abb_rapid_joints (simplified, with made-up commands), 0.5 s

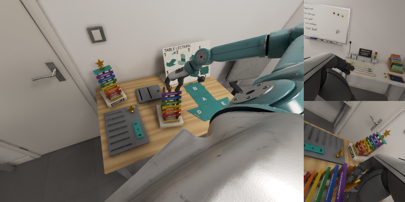R joints 32 99 -59 109 116 -28 -42, 355 -447 1020, -1 0 -100, 83 56 -1, 18, tips 15 31 125, 24 66 125, 2 63 124. L joints 26 119 -6 138 -118 89 -22, 379 484 1345, 75 14 -64, 15 -99 -4, 96, tips 15 12 123, 21 -106 124, 4 -106 125. Torso joints 428. Base. Head -42 51. Camera 88 -51 1480, 47 -42 -77, -67 -75 0
T_ROB_R: MoveAbsJ [31.8,99.1,-58.5,108.7,116.1,-28.2,-42.2], v10, fine, tool0;
T_ROB_R: g_MoveTo 18.3;
T_ROB_R: Set_thumb [14.6,30.9,124.6];
T_ROB_R: Set_index [24.3,65.6,125.4];
T_ROB_R: Set_middle [1.6,62.8,123.9];
T_ROB_L: MoveAbsJ [26.0,119.0,-5.5,137.7,-118.2,89.0,-21.6], v10, fine, tool0;
T_ROB_L: g_MoveTo 96.0;
T_ROB_L: Set_thumb [15.1,12.0,123.1];
T_ROB_L: Set_index [21.2,-105.6,124.3];
T_ROB_L: Set_middle [4.1,-106.2,125.3];
Set_torso [428.3];
Set_base [0.0,0.0,0.0];
Set_head [-41.8,50.8];

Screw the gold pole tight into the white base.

T_ROB_R: MoveAbsJ [36.3,91.8,-56.8,98.9,125.1,-45.0,-66.9], v80, fine, tool0;
T_ROB_R: g_MoveTo 21.1;
T_ROB_R: Set_thumb [15.8,29.1,124.3];
T_ROB_R: Set_index [16.1,61.6,125.2];
T_ROB_R: Set_middle [8.7,69.7,127.8];
T_ROB_L: MoveAbsJ [25.7,118.9,-5.4,137.4,-118.3,88.9,-21.7], v10, fine, tool0;
Set_base [0.1,0.0,0.0];
